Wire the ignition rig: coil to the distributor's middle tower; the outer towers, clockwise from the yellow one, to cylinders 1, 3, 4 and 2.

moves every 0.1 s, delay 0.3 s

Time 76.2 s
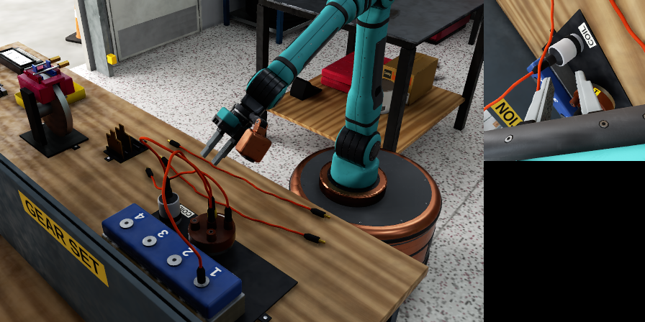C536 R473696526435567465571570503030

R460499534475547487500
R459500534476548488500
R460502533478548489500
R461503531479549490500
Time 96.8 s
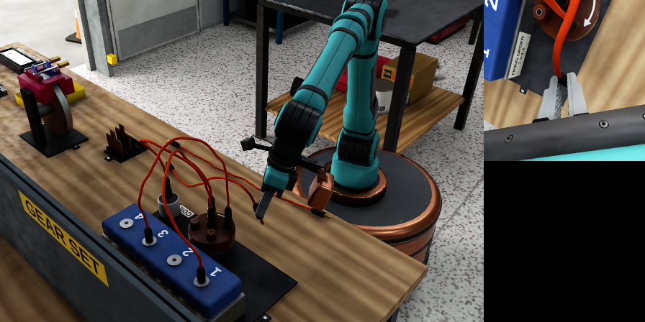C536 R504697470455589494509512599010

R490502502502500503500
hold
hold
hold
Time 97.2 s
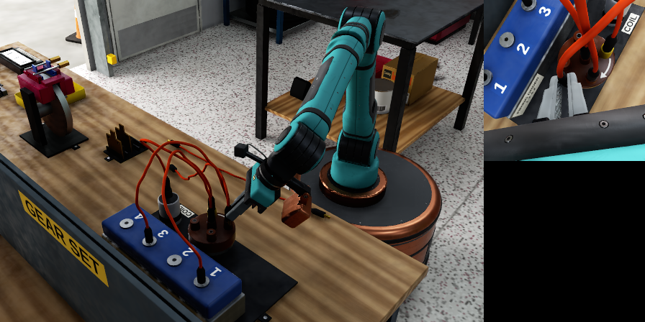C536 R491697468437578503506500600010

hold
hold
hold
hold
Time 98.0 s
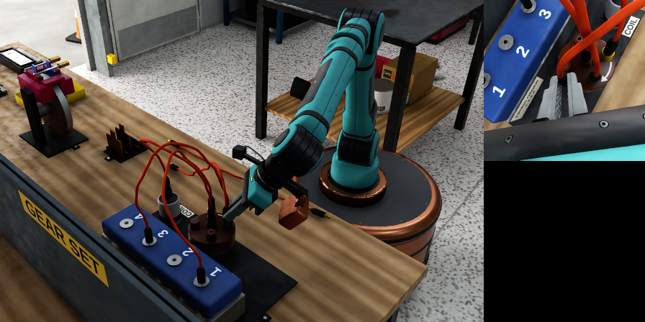C536 R490697468437578504506500600010

R484506503
R491506502
R497506501
R499506501500501500500
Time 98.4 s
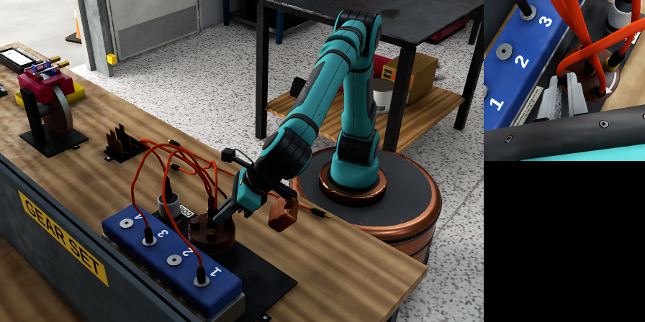C536 R483700469437577504506500600011

R500506501500508500500
R500505501500515500500
R501505501500520500500
R500505501500520500500
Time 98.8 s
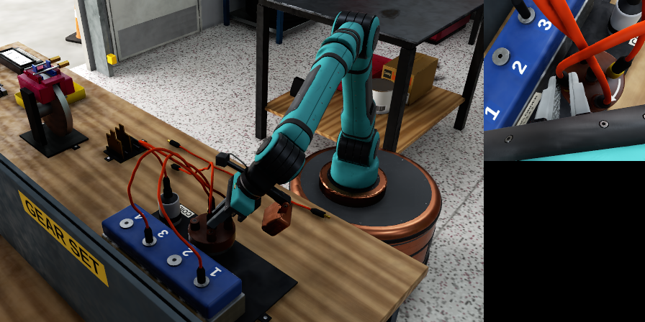C536 R481702469436577504506500600014

R500507501500517500500
R500509501500513500500
R500509501500508499500
R499511501499503498500
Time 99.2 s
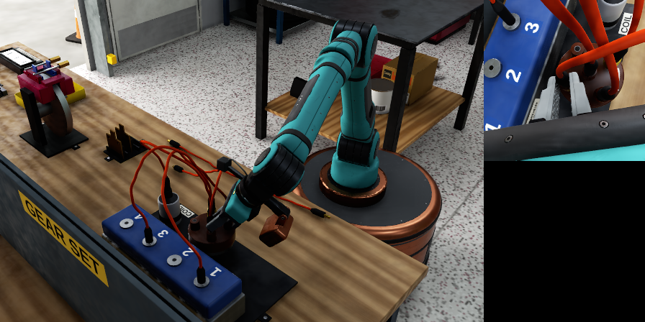C536 R481705469439577520531500595015

R499512501499501497500
R499512502499500497500
hold
R500510501
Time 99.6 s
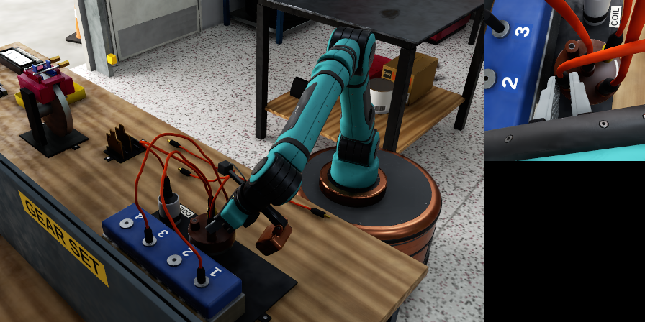C536 R481706469441577525539500592015

hold
R499510501499500497500
hold
hold
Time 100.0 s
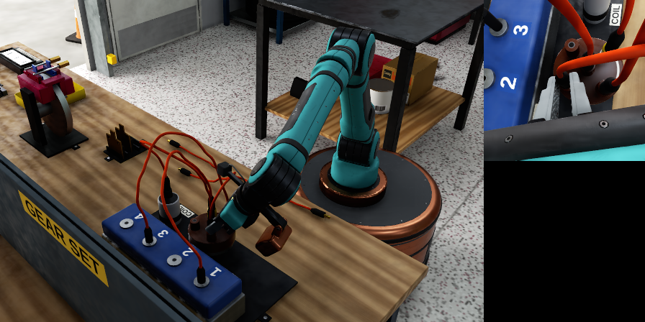C536 R481706469442577525540500592016

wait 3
R500504501500500499500
R500499501500500500500
R500497501
R500497501499499500500
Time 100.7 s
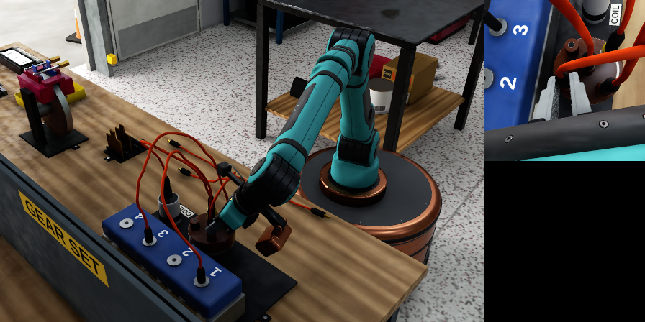C536 R481706469442578525540500592016

hold
hold
R500496501
R500495501
hold
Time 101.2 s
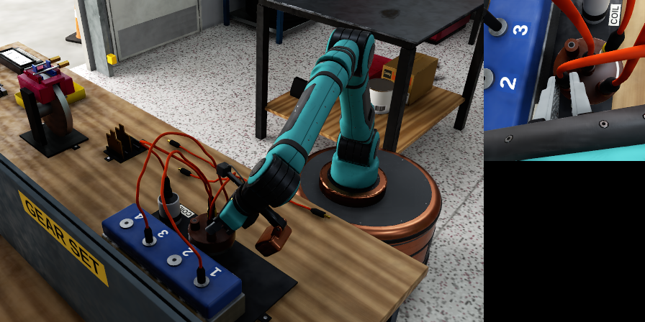C536 R481706469442578526540499592016

hold
R501498501500500500500
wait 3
R500498501500500500512
hold
hold
R501498502
R503497501
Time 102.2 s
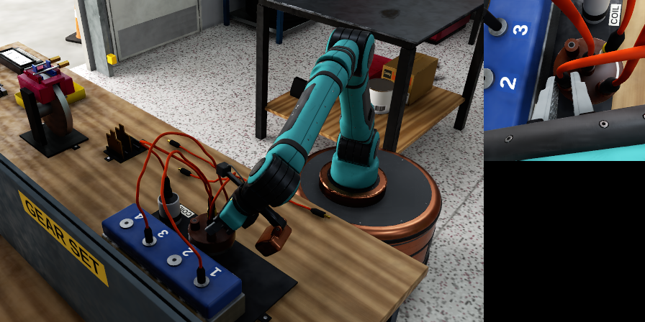C536 R481706469442578526540499592028

R506496499499500501500
R513495495
R524494490
R535494485
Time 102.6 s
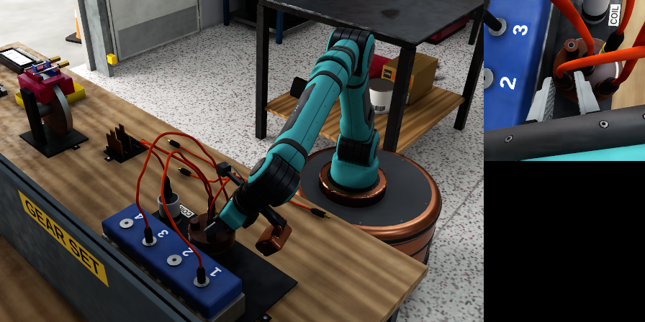C536 R481706469442578526540499592028

R545495481
R550496482498502501500
R552497488491508505500
R545497501482515509503
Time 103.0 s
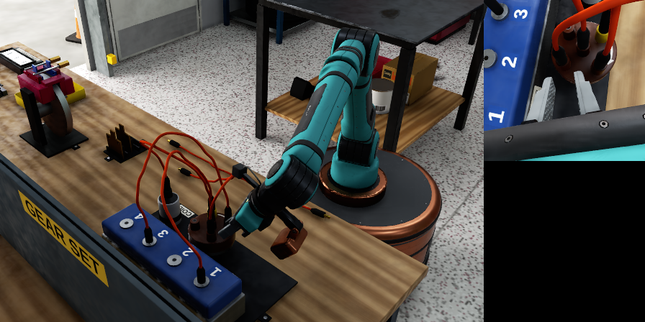C536 R494705463442577525540500592028

R528495519472523512500
R508494536466528514500
R493494548462531514500
R485494553460531513500
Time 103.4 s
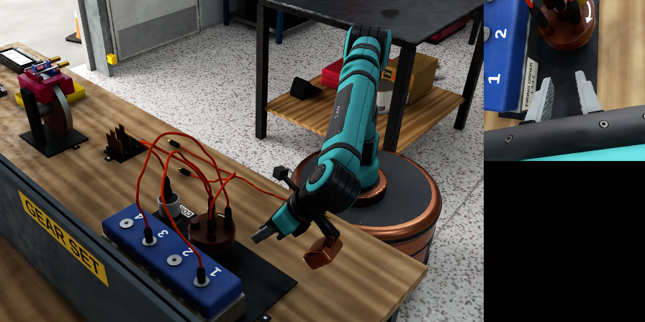C536 R509704461439576522551517584031

R480494556458530512500
R477494558458529511500
R475495559459530509500
R473497559459532506500
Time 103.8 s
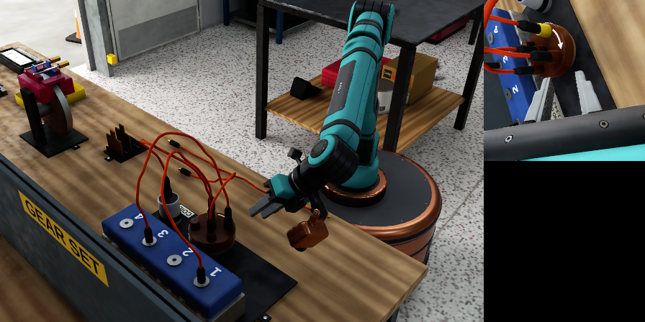C536 R505702481431572508570564531031

R472500558460534505500
R470503558463537504500
R468506557466539503500
R467508556468541503500
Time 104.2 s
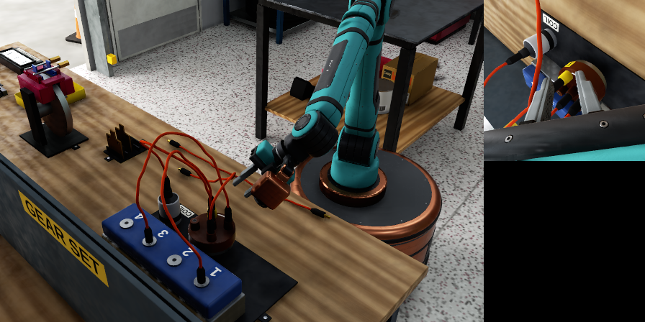C536 R496701500427568500566570473031

R466511555471544503500
R466513554475546504500
R465516552478548504500
R465518551481548505500
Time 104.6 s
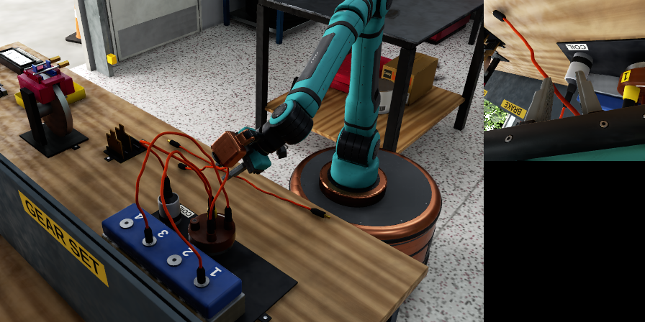C536 R482705524427567510528543414031

R465519549484548507500
R467521548486546508500
R469523544489541509500
R474523538492533508500
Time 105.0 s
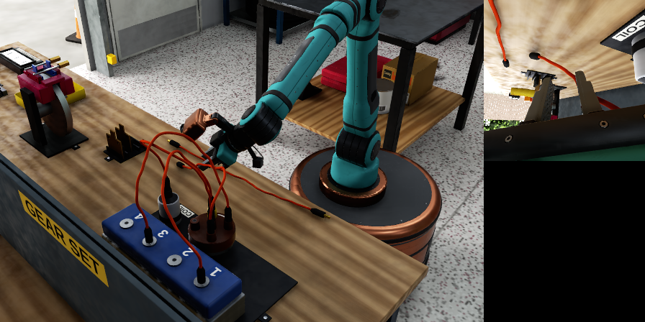C536 R468712543437569534468517407031

R481519526496521505500
R489513515498510503500
R496505506500503501500
hold
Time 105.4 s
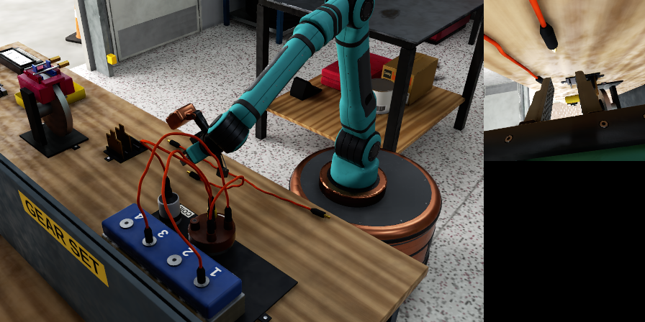C536 R457721557449570551430501429031

hold
R500499501500500500500
hold
R501499501
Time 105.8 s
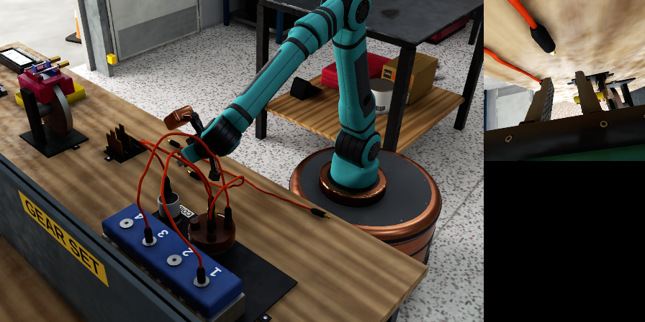C536 R456723558450569552428500431031

R504501499501499501500
R508504497502498502500
R513509495502496503500
R516513493503495503500
R515516493503495503500
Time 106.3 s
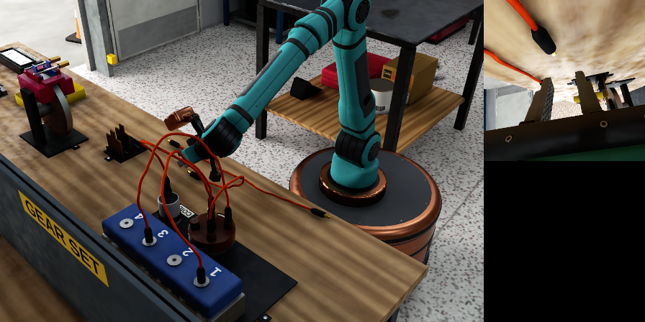C536 R457724558449568553428500430031

R512518495502497502500
R507516498501498501500
R504512499
R502506500
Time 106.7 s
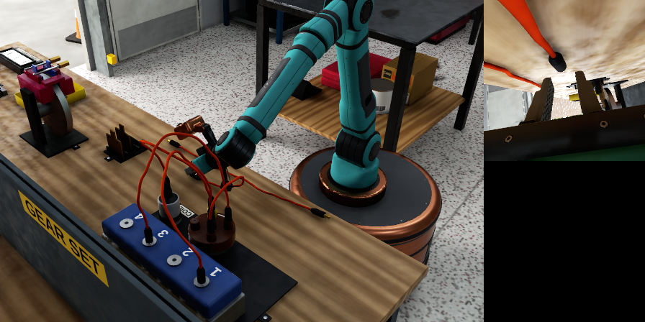C536 R462730555443564552433500426031

hold
hold
hold
hold
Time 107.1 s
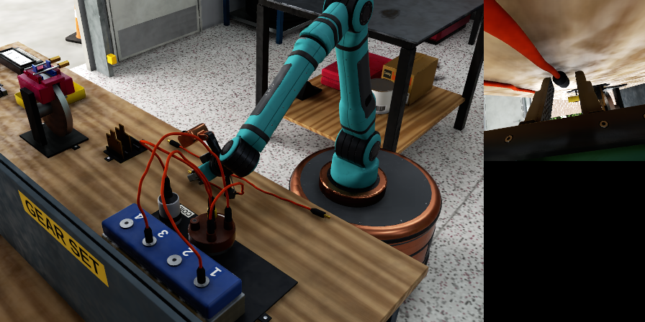C536 R463733555443564552433500426031

R500499501500500500469
hold
hold
hold
hold
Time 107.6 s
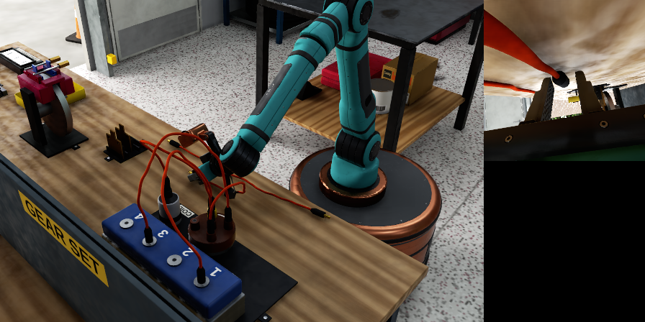C536 R463733555443564552433500426018

hold
R500493501499500500500
R499485499497500500500
R493474494491502497500
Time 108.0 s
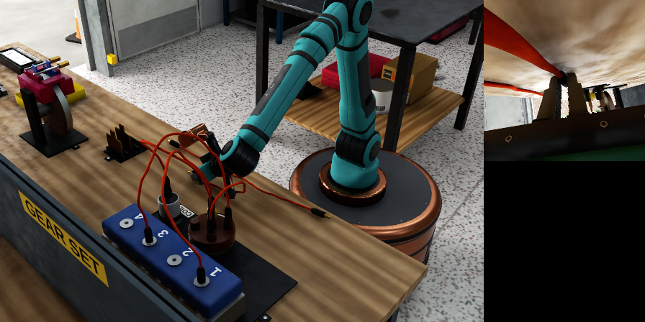C536 R463733555443564552433500426010

R487466488483504494500
R478463479473506491500
R472464472465507489500
R466466465460508488500
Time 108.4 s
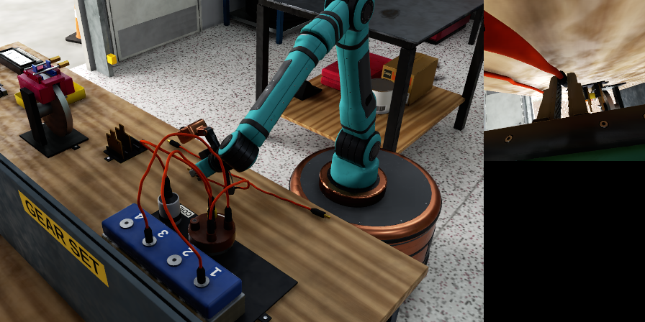C536 R462727553445569548432497427010

R463467461458508488500
R462467457459510487500
R462466454461511484500
R463466451465511479500
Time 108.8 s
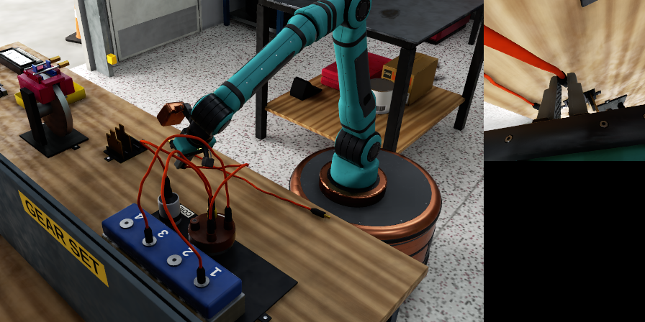C536 R453716543459589522424480437010

R465466448469509475500
R468468444472505472500
R473471441473502472500
R481479438477499477500
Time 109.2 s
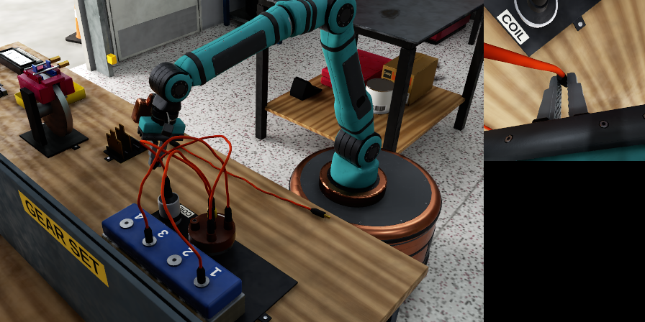C536 R439704526479596479412473462010

R490487437481498484500
R499498442487499490500
R505506451492500494500
R506509467496500497500
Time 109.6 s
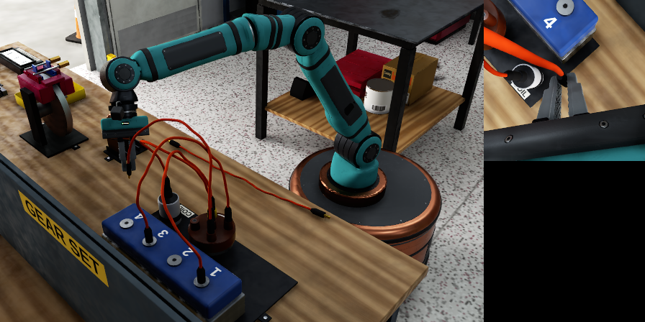C536 R427692501512584447404496471010

R505507480
R503503492
R501501498
hold
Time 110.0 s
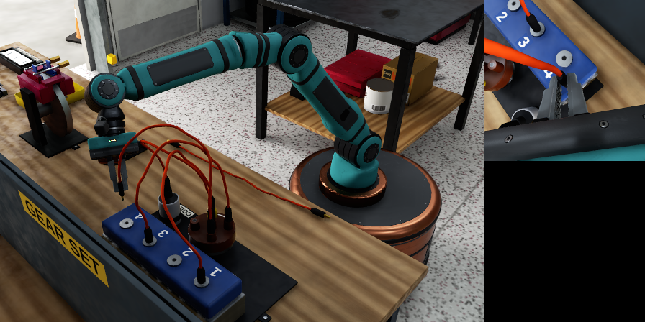C536 R428694485518578440404500471010

hold
hold
R503500494499500500500
R505502487498501500500
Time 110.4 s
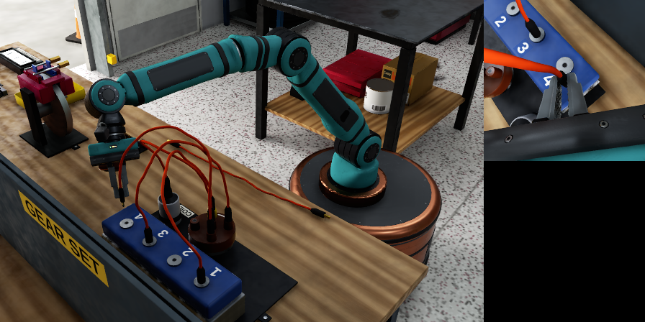C536 R429695482519577439404500471010

R507504481
R507505481
R505505485
R503506492
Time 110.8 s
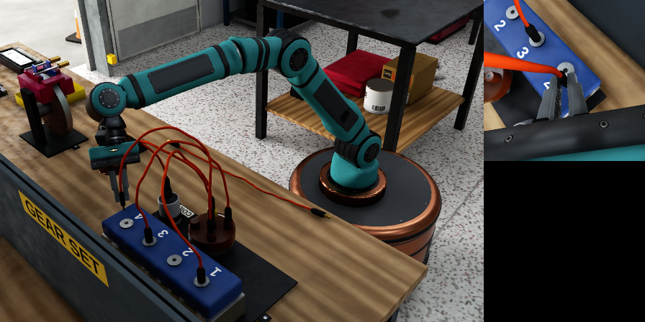C536 R430697478518576438404500472010

R501507498
R501507501500501500500
R501506501500507500500
R501504501500515500500
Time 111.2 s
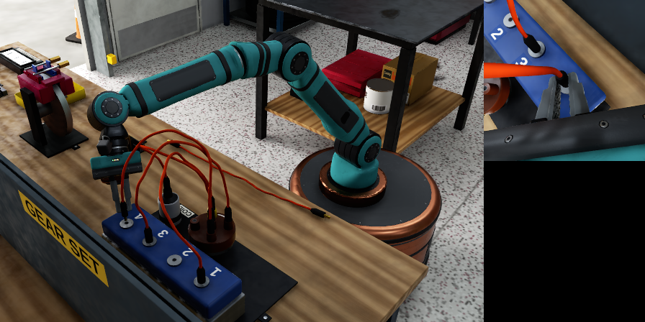C536 R432699473518576438404500472013

R501503501500520500500
R501504501500521500500
R501506501500517500500
R501508501500513500500
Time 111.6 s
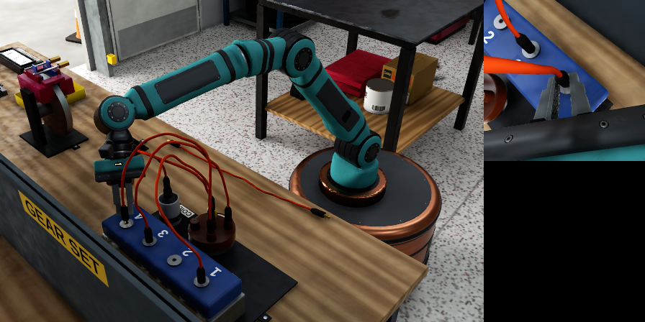C536 R432702473508576436401500487015

R500510501501507499500
R500509501502503499500
R500510500503500499500
R500511500
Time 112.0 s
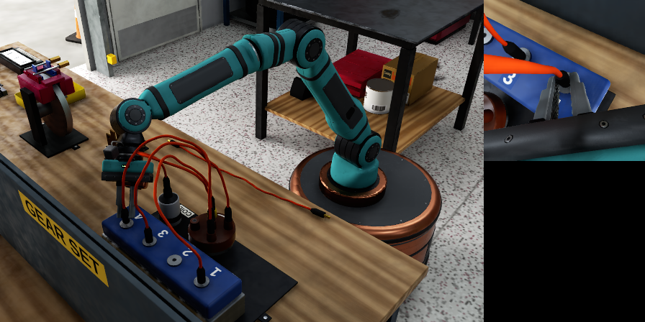C536 R432703473496575434400499506016

hold
hold
R501507500502500500500
R501507500503500500500
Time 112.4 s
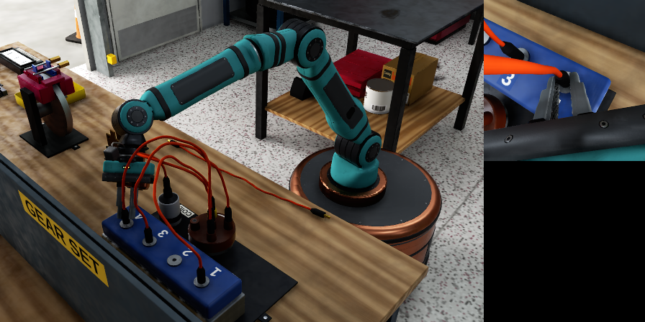C536 R432705473496576435400500506016

hold
hold
hold
hold
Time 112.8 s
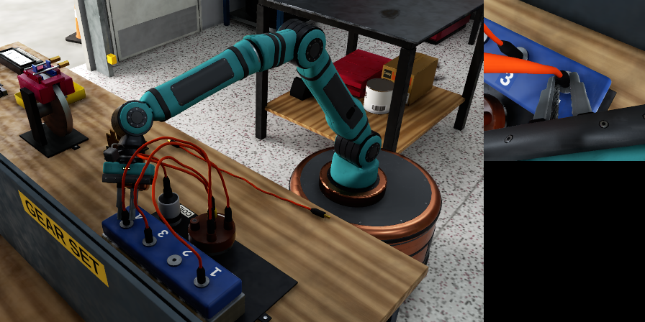C536 R432705473496577436400500506016

hold
R501502501500500500500
R501497501499500500500
R501496501
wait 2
R501496501499500500511
hold
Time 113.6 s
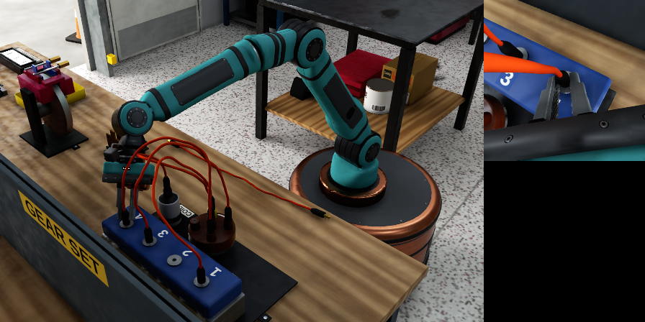C536 R432705473496577436400500506016

hold
hold
R500498504
R501497509
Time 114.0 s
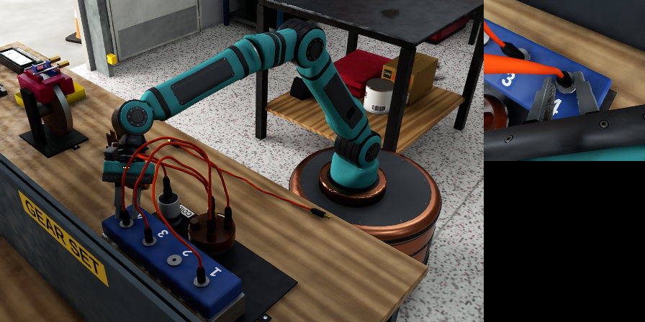C536 R432704473496576435400500506027

R502496518
R503496530
R503495542
R504495551
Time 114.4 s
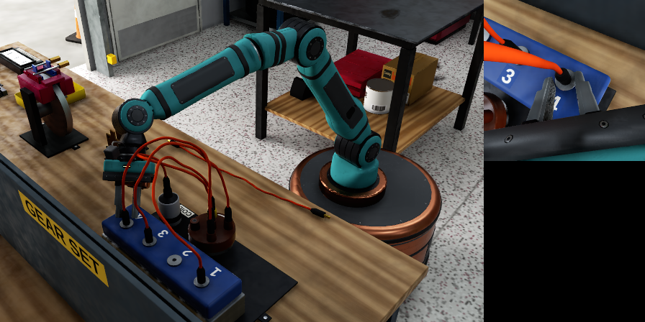C536 R432704476496576435400500506027

R507496557501496503500
R512496559501490510500
R518494556501482519503
R525492549502474528500
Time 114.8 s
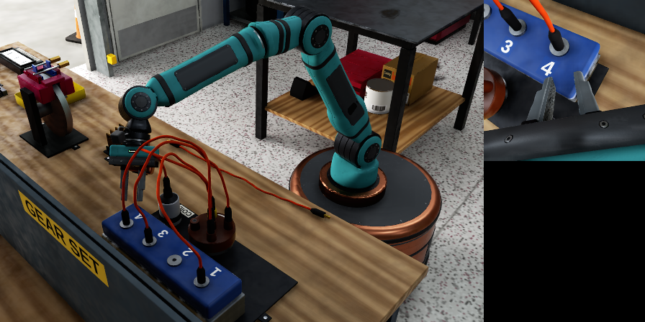C536 R433703494496576435400499505027

R532491539503468533500
R541492528504463534500
R548494519503461533500
R553495512503459532500
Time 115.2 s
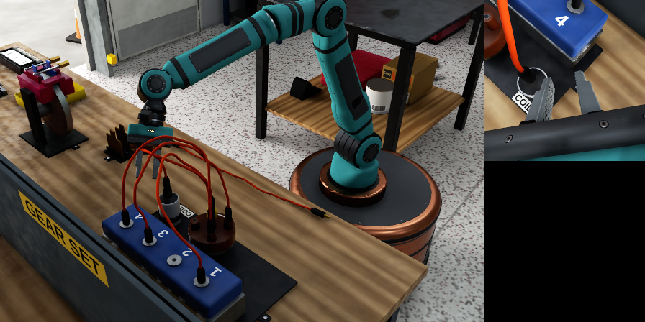C536 R440701511492575434406473480030

R557495508501458531500
R560496504500457531500
R562497502498457531500
R563497500497456531500
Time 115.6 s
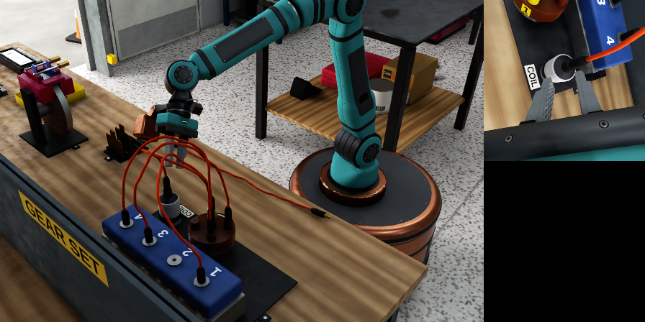C536 R460699518495573432455438436030

R564498499496456530500
R563501498495455529500
R563503497494455529500
R561505497492454528500
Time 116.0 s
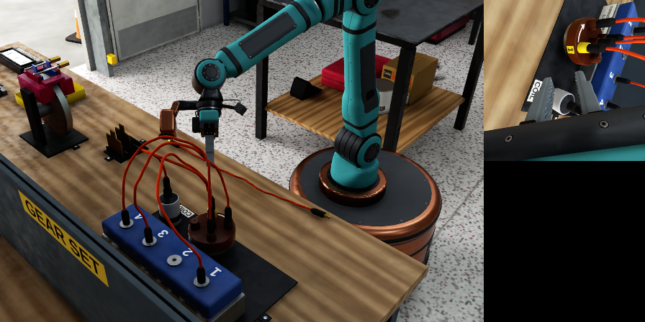C536 R484698519506571430523430432030

R560508497491454527500
R559512496490453525500
R558515495488452524500
R556518495487451522500
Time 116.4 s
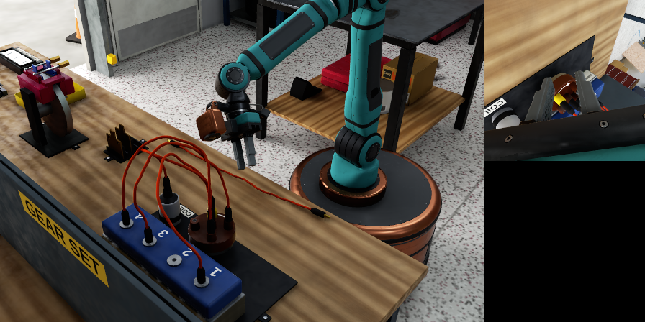C536 R505700518519569430573443463030

R554521494485451519500
R553524493484452516500
R551528492483455513500
R549530492483460510500
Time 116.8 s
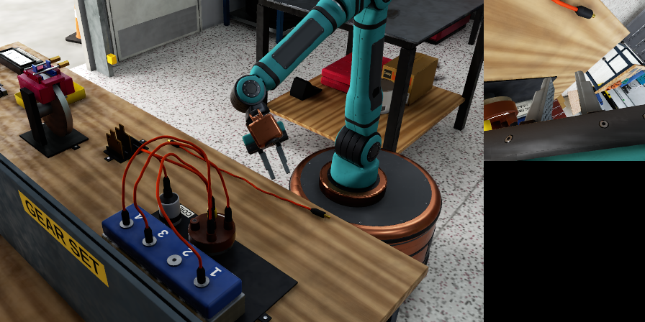C536 R526707516539568438592469524030

R540527492487469507500
R526522494492481504500
R514513496
R505505499499497500500
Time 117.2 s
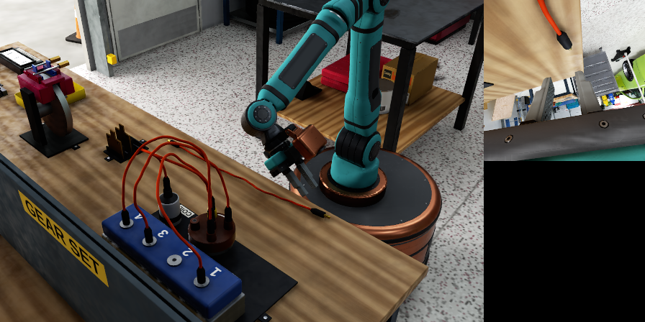C536 R547719513561564453563497577030

hold
hold
R500499501
hold
